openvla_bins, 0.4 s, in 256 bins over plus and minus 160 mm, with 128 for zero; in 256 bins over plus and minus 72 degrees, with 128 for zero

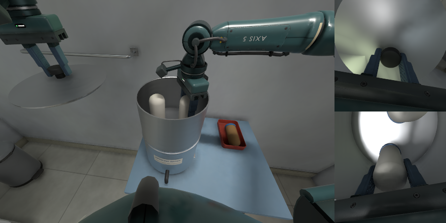R 68 -14 426, 0 74 68, -29 -65 71, 53. L -299 -112 344, 1 73 68, -99 10 -9, 35. Base. Camera 1252, 0 -74 -68

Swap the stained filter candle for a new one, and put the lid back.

128 128 128 128 194 189 110 128 128 128 128 128 128 0 128 128 128
